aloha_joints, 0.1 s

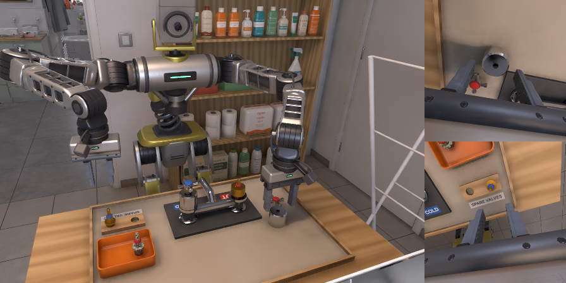R joints 122 59 -124 105 -76 81 -135, 429 -301 995, 0 0 -100, -10 -100 0, 36. L joints 91 19 -102 56 -83 81 -145, 577 150 915, 0 0 -100, -2 -100 0, 66. Torso joints 414. Base. Camera 1138 -274 1437, -84 33 -44, 35 94 2
[1.584, 0.338, -1.776, 0.985, -1.446, 1.415, -2.527, 0.60, 2.126, 1.027, -2.162, 1.826, -1.326, 1.408, -2.351, 0.33, 0.414, 0.000, 0.000, 0.000]

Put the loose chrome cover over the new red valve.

[1.569, 0.331, -1.779, 0.971, -1.452, 1.402, -2.532, 0.60, 2.125, 1.026, -2.162, 1.825, -1.326, 1.408, -2.352, 0.33, 0.413, 0.000, 0.000, 0.000]
